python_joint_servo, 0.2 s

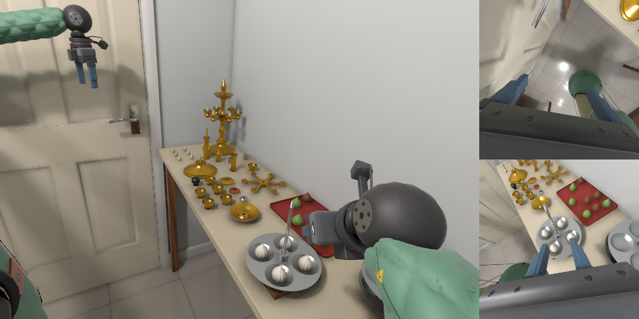R joints 122 94 -99 132 -69 61 -9, 563 -390 211, 48 56 -68, 75 -66 0, 39. L joints 13 116 11 110 124 -102 24, 511 557 358, 0 0 -100, 0 -100 0, 110. Torso joints 495. Base. Camera 161 -530 521, 69 60 -40, 68 -73 6
right.servo_j([2.131, 1.632, -1.735, 2.298, -1.201, 1.065, -0.160])
right.gripper.move(0.039)
left.servo_j([0.224, 2.033, 0.192, 1.928, 2.158, -1.778, 0.413])
left.gripper.move(0.110)
torso.move(0.495)
base.move(0.000, 0.000, 0.000)

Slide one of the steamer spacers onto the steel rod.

right.servo_j([2.096, 1.653, -1.758, 2.227, -1.022, 1.110, -0.493])
